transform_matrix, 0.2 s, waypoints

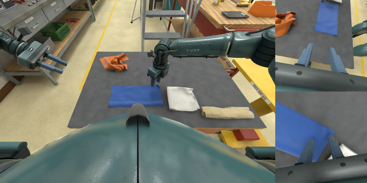R 483 -102 858, 0 1 -100, 66 -75 -1, 36. L 463 344 987, 1 -76 -65, -100 0 -1, 40. Base. Head 0 54. Camera 102 0 1300, 58 0 -81, 0 -100 0
right matrix: 0.747 0.664 -0.002 0.483 0.664 -0.747 0.008 -0.102 0.004 -0.008 -1.000 0.858; gripper: 0.036
left matrix: -0.001 -1.000 0.007 0.463 -0.648 -0.005 -0.761 0.344 0.761 -0.006 -0.648 0.987; gripper: 0.040
base: 0.000 0.000 0.000
head: 0.001 0.950

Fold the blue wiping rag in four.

right matrix: 0.747 0.665 -0.002 0.483 0.665 -0.747 0.008 -0.102 0.004 -0.008 -1.000 0.858
left matrix: 0.000 -1.000 0.005 0.463 -0.645 -0.004 -0.764 0.344 0.764 -0.003 -0.645 0.986
